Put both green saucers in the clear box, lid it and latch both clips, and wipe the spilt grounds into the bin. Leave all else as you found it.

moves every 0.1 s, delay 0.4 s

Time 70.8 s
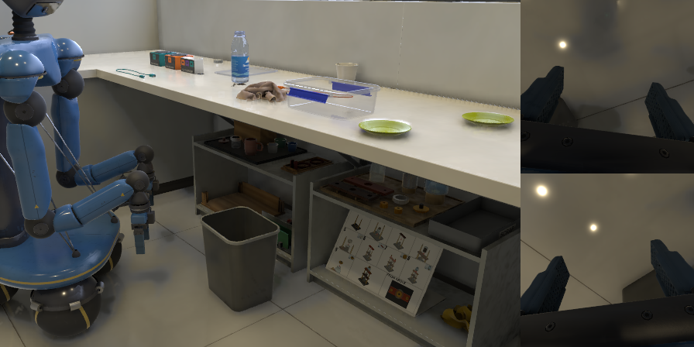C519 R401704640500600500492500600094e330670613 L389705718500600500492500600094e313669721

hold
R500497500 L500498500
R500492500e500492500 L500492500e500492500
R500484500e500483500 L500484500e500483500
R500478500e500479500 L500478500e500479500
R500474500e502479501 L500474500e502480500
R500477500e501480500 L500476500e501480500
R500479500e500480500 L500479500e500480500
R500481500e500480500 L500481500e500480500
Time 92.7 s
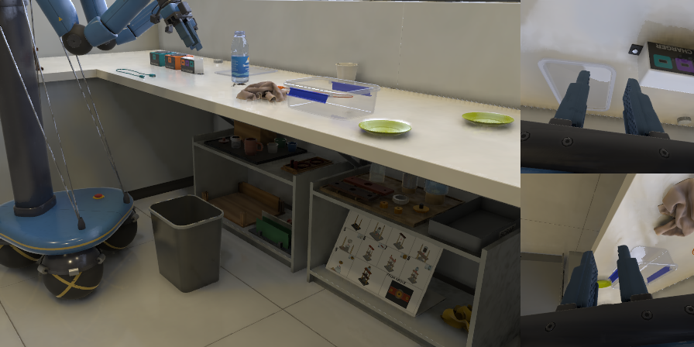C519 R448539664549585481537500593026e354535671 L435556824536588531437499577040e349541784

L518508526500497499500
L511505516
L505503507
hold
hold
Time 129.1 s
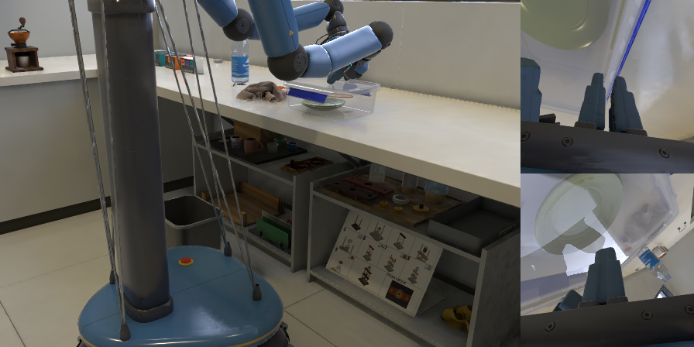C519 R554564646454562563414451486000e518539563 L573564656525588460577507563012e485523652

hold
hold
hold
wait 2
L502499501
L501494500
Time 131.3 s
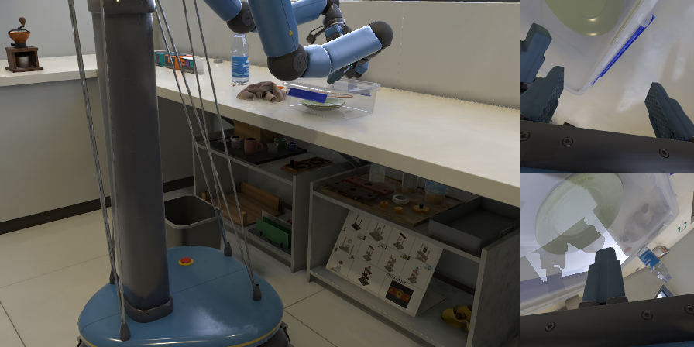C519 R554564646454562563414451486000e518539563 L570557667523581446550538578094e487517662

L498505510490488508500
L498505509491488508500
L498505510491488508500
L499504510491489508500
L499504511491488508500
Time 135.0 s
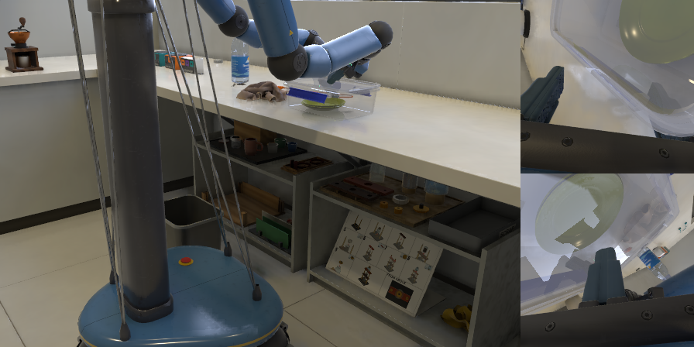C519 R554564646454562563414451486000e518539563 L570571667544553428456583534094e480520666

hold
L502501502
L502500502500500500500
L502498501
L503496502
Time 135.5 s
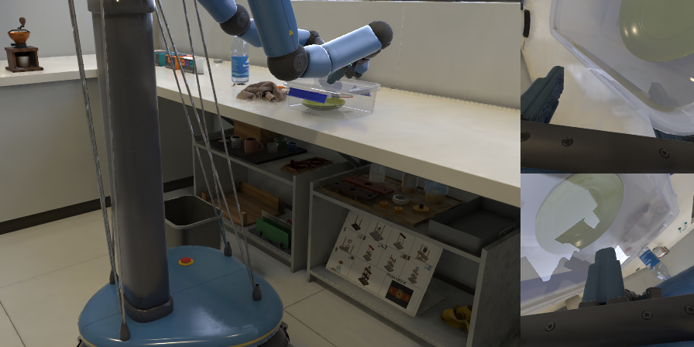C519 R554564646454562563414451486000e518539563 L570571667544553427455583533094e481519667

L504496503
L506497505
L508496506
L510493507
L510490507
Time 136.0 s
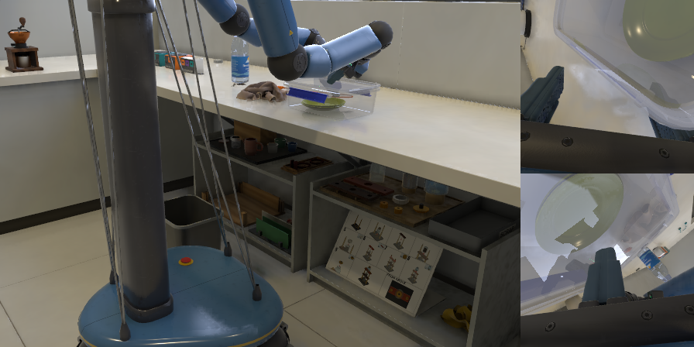C519 R554564646454562563414451486000e518539563 L571569668544553428455583533094e481519667

L507487504
L505487502
L504487502
L504486501500500500500
L505486495501502498500
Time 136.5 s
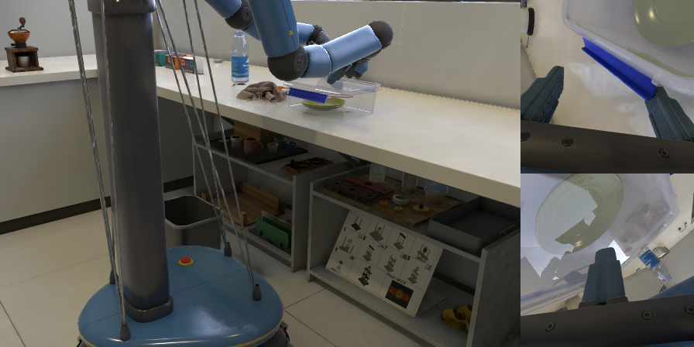C519 R554564646454563563414451486000e518539563 L574565671545553428456583534094e485515670

L508487488502504496500
L511491482504505494500
L513495478504505493500
L514497476504505493500
L511498479503504494500
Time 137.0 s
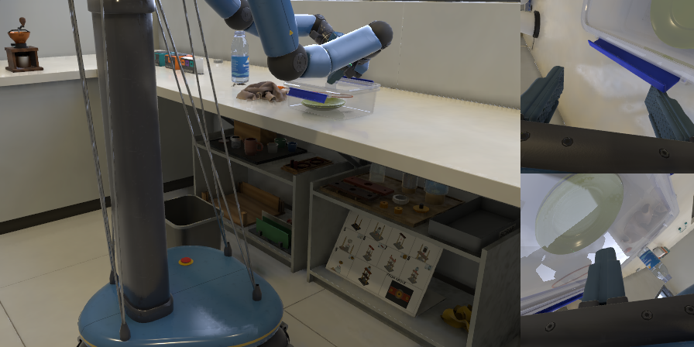C519 R554564646454563563414451486000e518539563 L576556668544553427460584537094e485516668

L503499486
L496501491500501499500
L493502493
L493503493
L493504493
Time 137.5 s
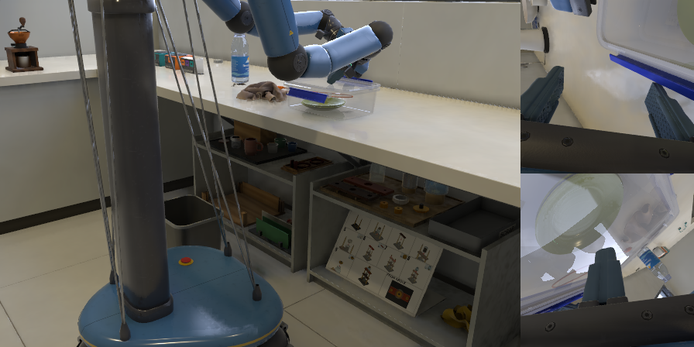C519 R554564646454562563414451486000e518539563 L581553657545553428472585545094e485519662

L494504494
L494504494
hold
hold
L494501498
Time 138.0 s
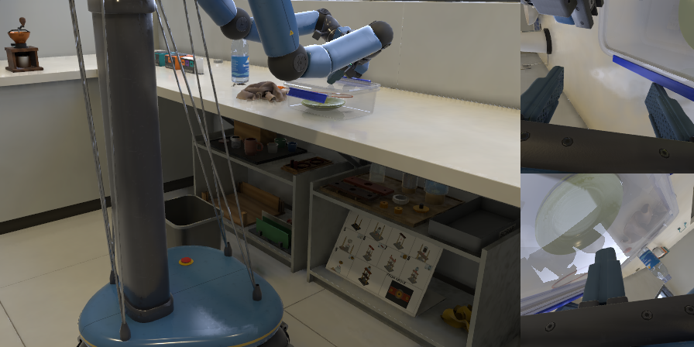C519 R554564646453562563414450486000e518539563 L579553655547553429476585547094e482523660

L494496502
L494488508
L492482513
L479487509499498503500
L466496499500497501500
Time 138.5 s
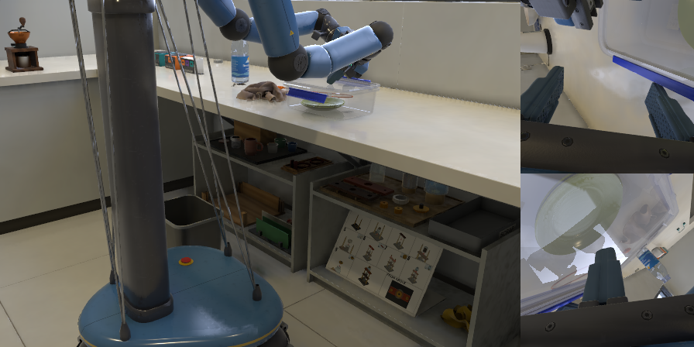C519 R554564646453562563415450486000e518539563 L578552656546553429476585547094e481523660

L457502492501497500500
L454502490501496499500
L454502490501496498500
L454503489501497498500
L454503490501497499500
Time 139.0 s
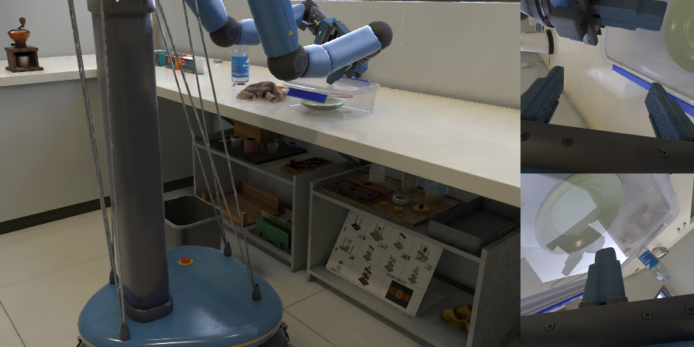C519 R554564646454562563414450486000e518539563 L563546657548554431473584546094e469531657

L453502490501497499500
R501515500 L453502490501497498500
L454503489501497498500
L457506490501497498500
L462512491501497498500
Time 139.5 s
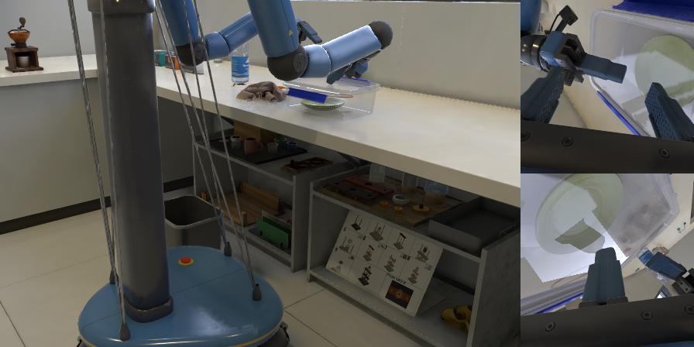C519 R554564646454562563414450486000e518539563 L536546650555554436472584547094e444542643

L473526493502498498500
L486539495503500498500
L499541495502501498500
L509535492502500499500
L518527490
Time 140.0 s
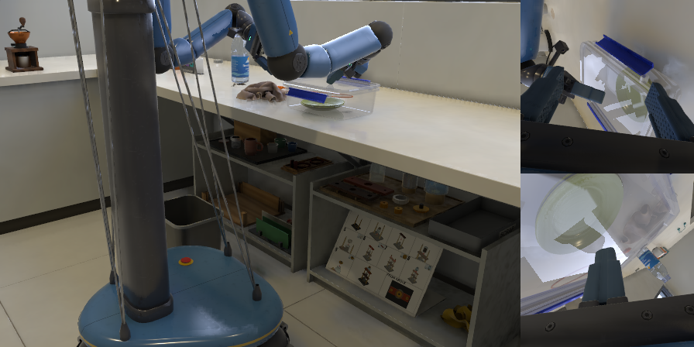C519 R554564646454562563414451486000e518539563 L513551645561553441474584548094e423544626

L524521488500500500500
L526515488
L524511489
L522506492
L519502493
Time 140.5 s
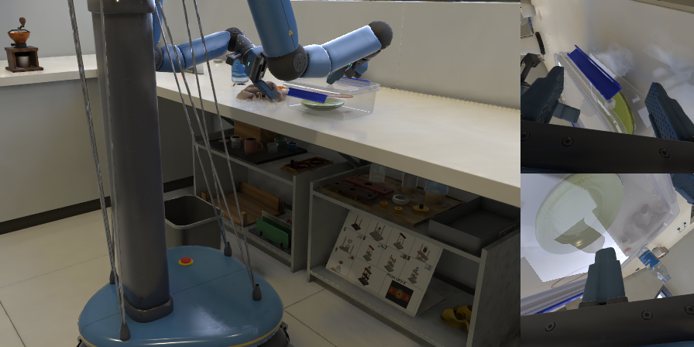C519 R554564646454562563414450486000e518539563 L518569639562553442476583551094e419543624

L514501495
L510500497
L506499500
L503498501
L501496500
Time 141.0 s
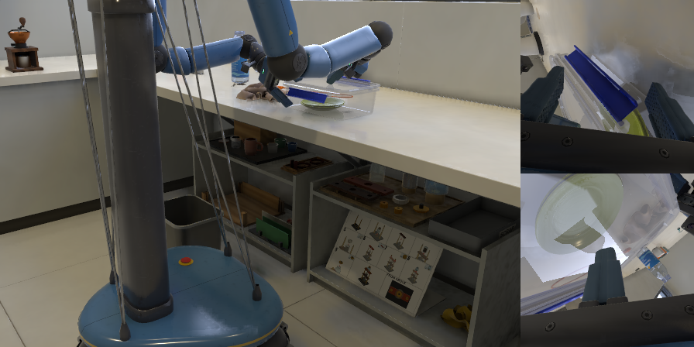C519 R554564646454562563414450486000e518539563 L528571634563553443476583550094e423544628

L500495499
L498496498
L496498497
L496497496
L496494495
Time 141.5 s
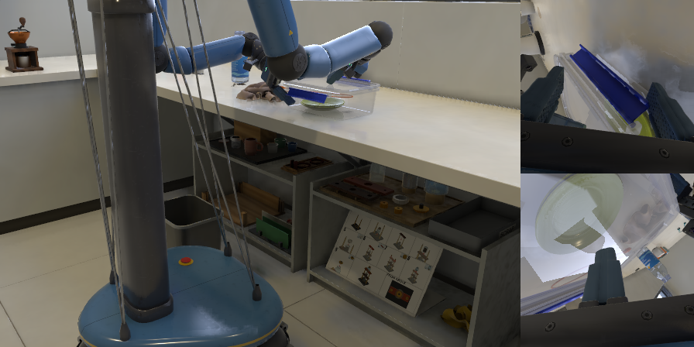C519 R554564646454562563414450486000e518539563 L528569633563553443476583551094e423544628

L496491496
L498488497
L500485498
L501485499
L506485497498499502500
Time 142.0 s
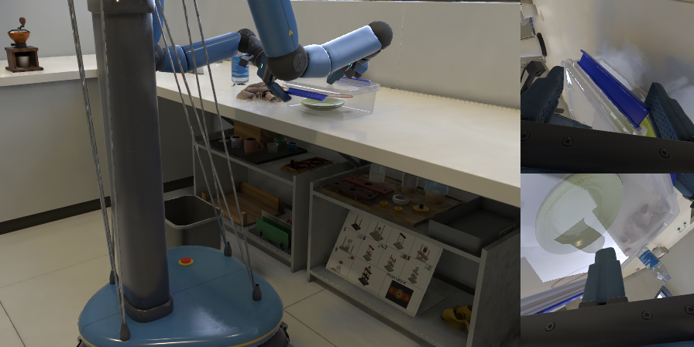C519 R554564646454562563414450486000e518539563 L525565630563553443476583551094e419543626

L512485494496497504500
L518489490495496505500
L523494487494495505500
L525496485493495505500
L524497486494495506500
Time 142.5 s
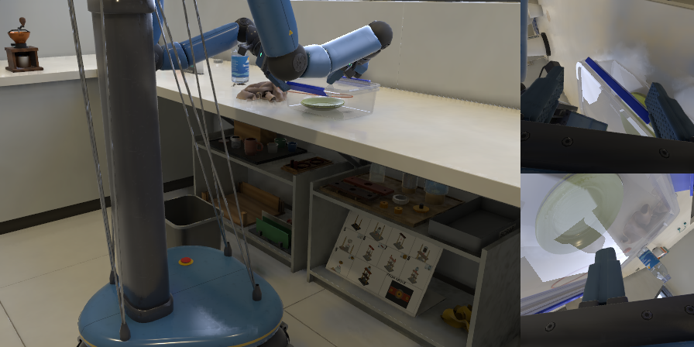C519 R554564646454562563414451486000e518539563 L527556627562553443471584547094e420544627

L519498495496497504500
L514500504
L511501508
L511500509
L511501508
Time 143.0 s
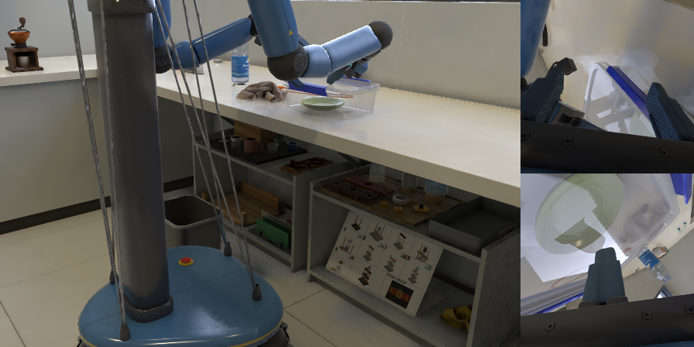C519 R554564646454562563414450486000e518539563 L537553621562553443461585536094e428544631

L511501508
L510501508502499498500
hold
hold
R498510499 L505500506
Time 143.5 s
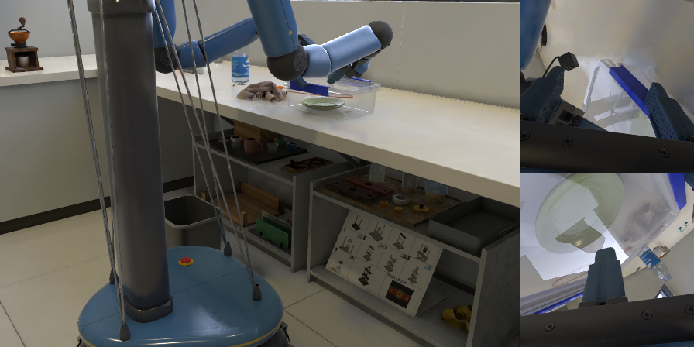C519 R555564646455562564414451486000e518539563 L540553622561553441459585535094e432544633

R497503499 L501498504
R498492500 L494496502
R500481500498500500540 L488493498
R502481498499503500540 L490493499503500498500
R504488494500506502540 L496493503504500498500
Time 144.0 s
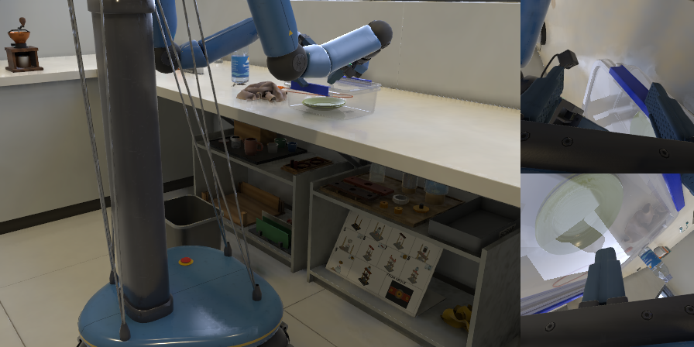C519 R554563645455563563414451487000e518539562 L540553623561553442459585535094e431544633

R508490490500510504540 L500493507505500498500
R513488488499514505540 L503493510506500498500
R515488487499516505540 L504490512508501498500
R515488486500516505540 L503487514509501498500
R515487486500516505540 L502486515509501498500
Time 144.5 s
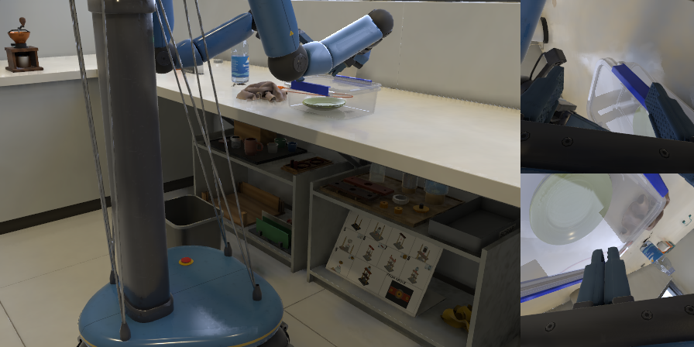C519 R556555643459563566415448496019e517539561 L536549624563555445462584540094e429544632

R514488486499516505532 L503486515510500497500
R514490486499516505500 L503487516510500497500
R514491486500516505500 L503487516509501497500
R514491486500516506500 L504487516510501497500
R515491486500516506500 L504488516510500498500
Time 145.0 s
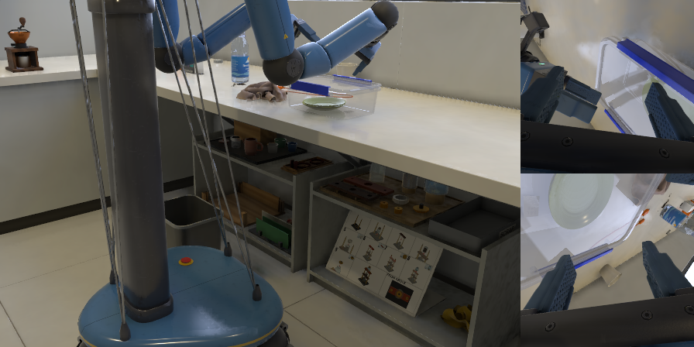C519 R565548635475561575423440523091e514541556 L538542632565560454466577554094e434544634

R514493486499516505500 L504489516510500498500
R514494486499516505500 L503490516510500497500
R514494487500516505500 L503491516510500497500
R513494486500516505500 L503492516510501498500
R513495486499516505500 L504493517510501498500
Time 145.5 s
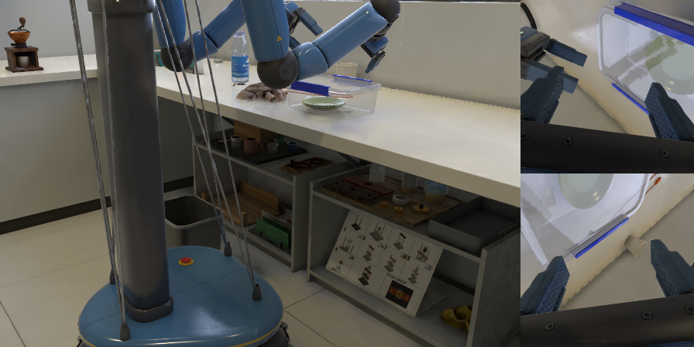C519 R573543627493560580441433545094e511542552 L540535641568565465471567568094e440543636

R514496486499516505500 L504494517510500497500
R514496486500516506500 L503494516510500497500
R513495485500516506500 L503493516510500497500
R513496485499516505500 L504493517510500497500
R513496485499517505500 L504493517510500498500
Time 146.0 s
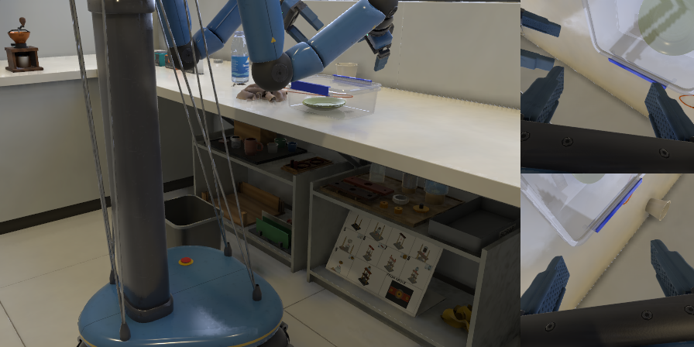C519 R582540619513561578467428561094e508543550 L542531651571567479475553581094e444543639

R513496485499517505500 L504492516510500498500
R513496485500516505500 L504491516510500497500
R513496484500516505500 L503490517510500497500
R513495484499516505500 L503490516509501498500
R513495484499516505500 L503490516509501498500
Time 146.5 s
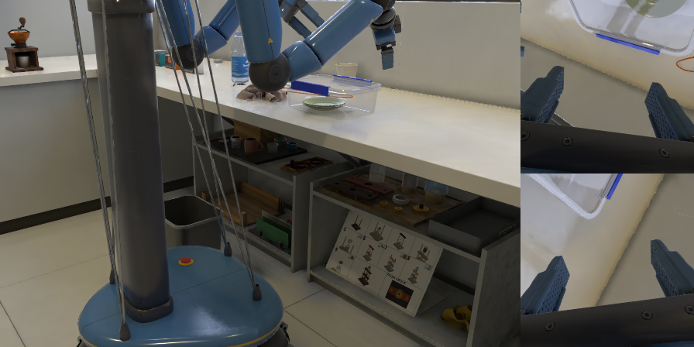C519 R588538611529564571493427568094e506543549 L544527660574566490477539589094e448542640

R514495484500516506500 L504490517510500497500
R513494484500516506500 L504490516510500497500
R513494484499516505500 L503490516510500497500
R512495484499516505500 L503491516510500498500
R512495484499516505500 L503491515510500498500
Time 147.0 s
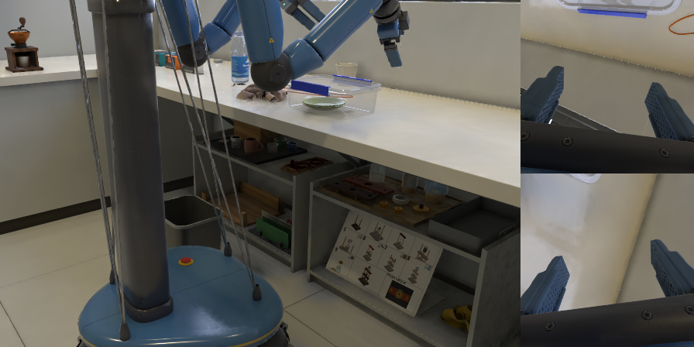C519 R596535602543568560522428566094e509543549 L546521669578563501480523595094e451541643

R512495484499516505500 L503493513508500498500
R512495484500516505500 L502495511506500498500
R512495484500516505500 L502496509505500498500
R511496484499516506500 L502496506504500499500
R511495484499516506500 L501498503
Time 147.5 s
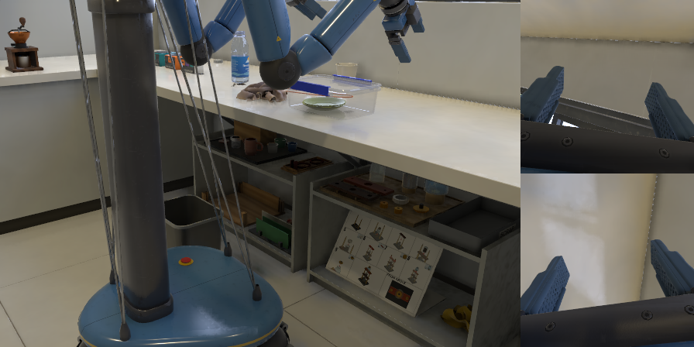C519 R603532593552573544549432555094e514541551 L548517678580558512481506598094e453540644

R511495484499516505500 L500499501501500500500
R511496484499516505500
R510496485500516505500
R507497489500512504500
R504498493499508502500
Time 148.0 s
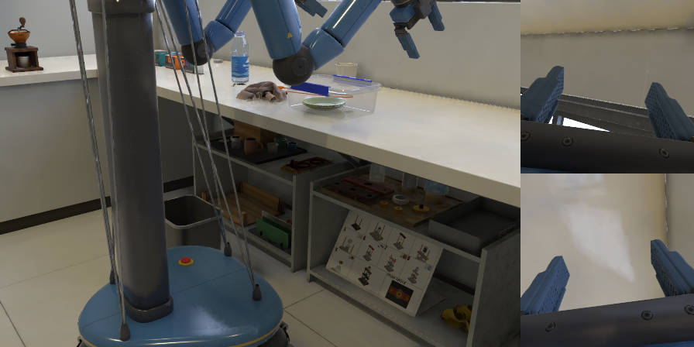C519 R609530584555579526570439537094e522539553 L549515681581556515481500598094e453540645

R502499496
R501499499500501500500
hold
hold
hold
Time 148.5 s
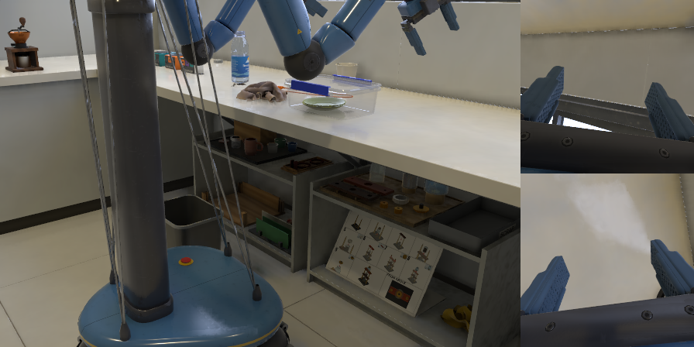C519 R613529579554583515580444523094e527537554 L549515681581556515481500598094e453540645

hold
L499499499
R500500500 L498498499
L498499499
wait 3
B497503502
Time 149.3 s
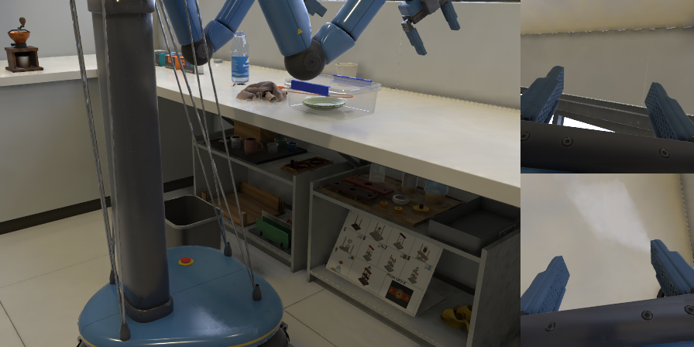C519 R613529579554583515580444522094e527537554 L548515680581556515481500598094e453540645

B492510506
R499498500 B485517510
B479524513
B474529517
B470533520
B467536521
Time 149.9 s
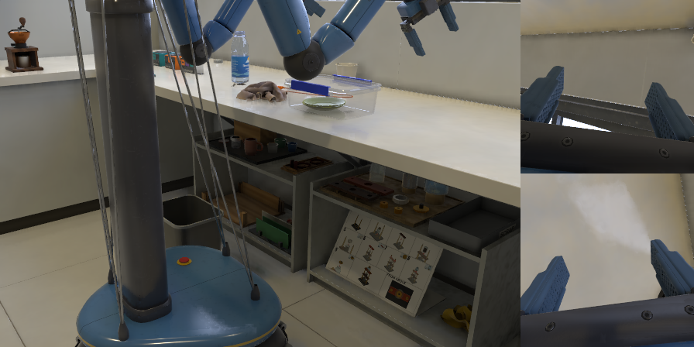C519 R611530581553583516580444523094e523537557 L545515682581557517480500598094e447540646

B465538522
B465538523
B465538523
B467536521
B470533519
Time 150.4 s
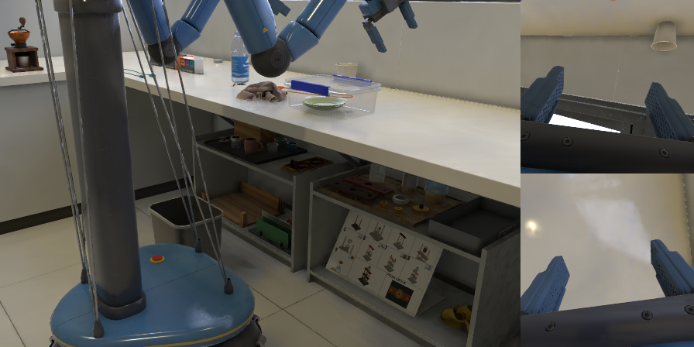C519 R582529600552583520577444530094e499537568 L508515695579556523472500596094e417540651

B475528517
B480523514
B485516510
B491510506
B497505503
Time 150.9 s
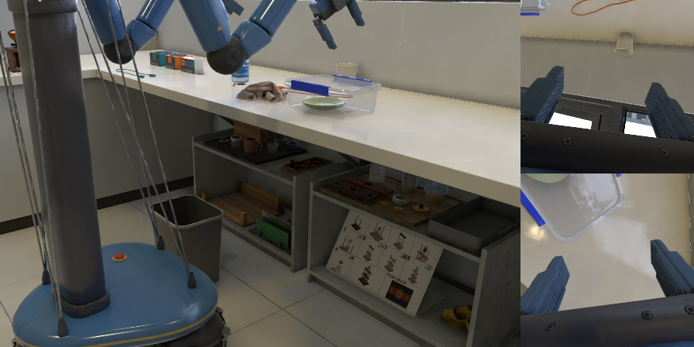C519 R556528614551583524575444535094e474537577 L475515704578556529465500594094e385540653

B502508504
B505519510
B508533516
B509545521
B510554526
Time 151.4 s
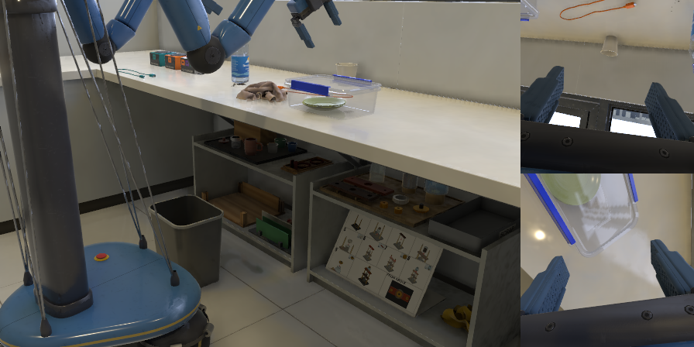C519 R546528620550583525574444537094e467537580 L463515707577556531463500593094e376540654

B511558529
B512560529
B512559529
B511555528
B510549525
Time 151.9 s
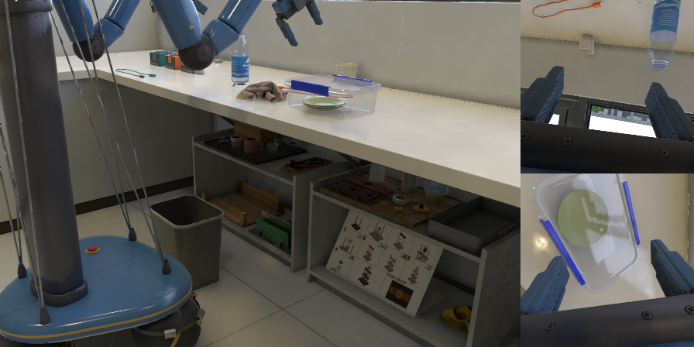C519 R527528656548583530570444544094e452537608 L436515735574556538454500589094e355540674

B508541521
B506531516
B504520510
hold
hold
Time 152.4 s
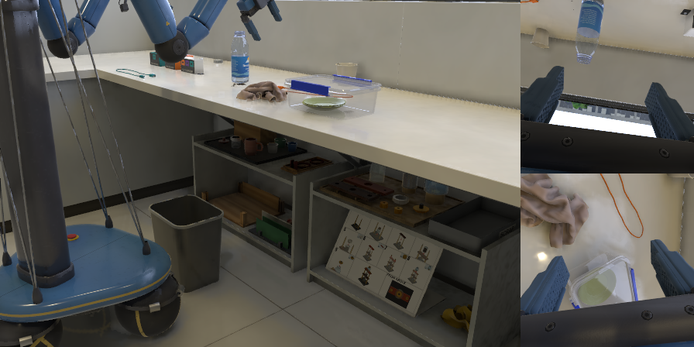C519 R500528695545583534565444551094e431537639 L402515764570556545446500584094e328540695

hold
hold
hold
hold
hold
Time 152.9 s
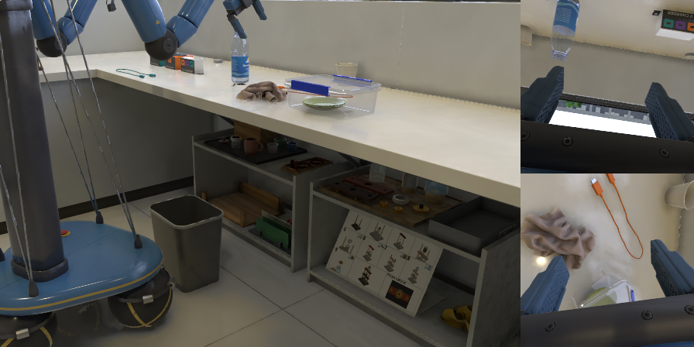C519 R497529700544583535565444552094e427537644 L397515768569556546444500583094e323540698

hold
hold
hold
hold
R499503500e500504500 L499504500e500504500
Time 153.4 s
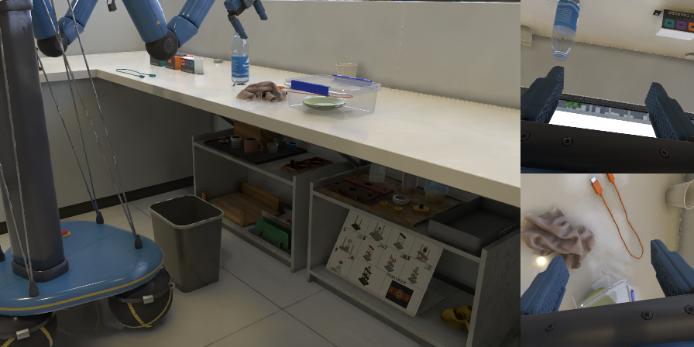C519 R496528701544583535564444552094e427537644 L396515768569556546444500583094e323540698

R499510500e500511500 L499511500e500511500
R500518500e500518500 L500517500e500518500
R501523500e499521499 L501522500e499521499
R501525500e498522498 L501525500e498522497
R500523500e498521498 L500524500e498521497
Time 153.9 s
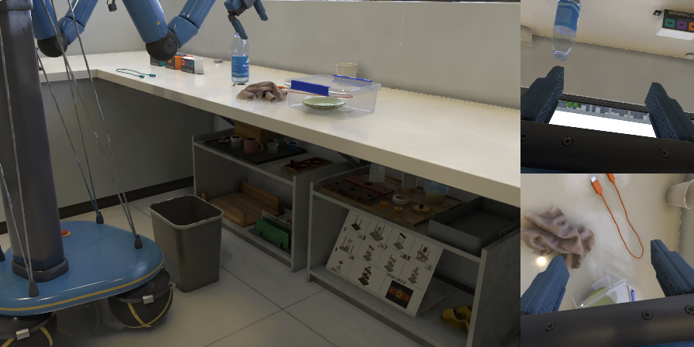C519 R496530700544583535564444552094e427539644 L397516768569556546444500583094e323542698

R499520500e499520499 L499520500e499520499
R499518500e500519500 L499518500e500519501
R500518500e501519501 L500517500e501519501
R500520500e500520500 L500519500e500520500
R500520500e500520500 L500520500e500520500
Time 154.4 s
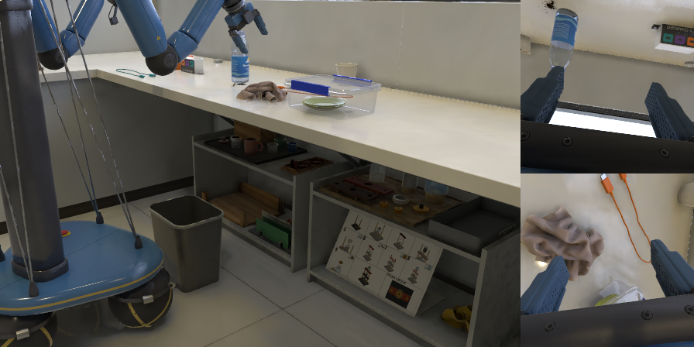C519 R496543700544583535565444552094e426551643 L397529768569556546444500583094e322554697

R500519500e501520500 L500519500e500520501
R500515500e503519502 L500515500e502519503
R500509500e504514503 L500509499e503514504
R500502500
L500500500
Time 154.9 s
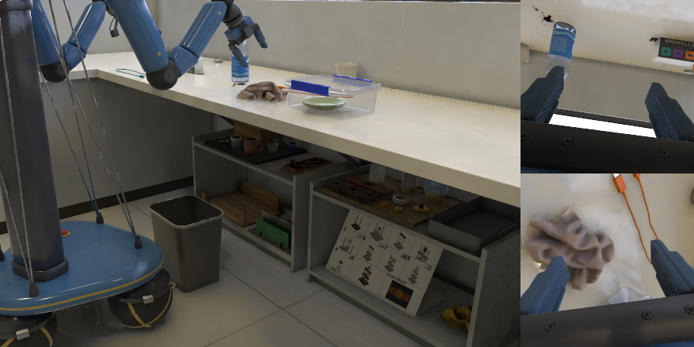C519 R496555700544583535565444552094e426562643 L397541768569556546444500583094e322565697

hold
hold
hold
R501503499500497500500
R503505498499494501500
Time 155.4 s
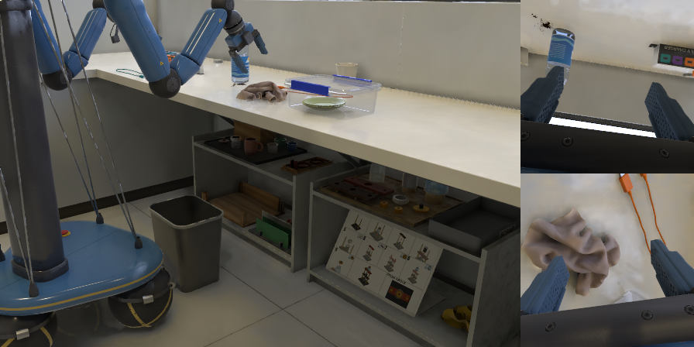C519 R496557700544583535564444552094e427565644 L397543768569556546444500583094e323569698

R505508496498490502500
R506511495498485502500
R507513494497483502500
R508513494497484502500
R507513495498484502500
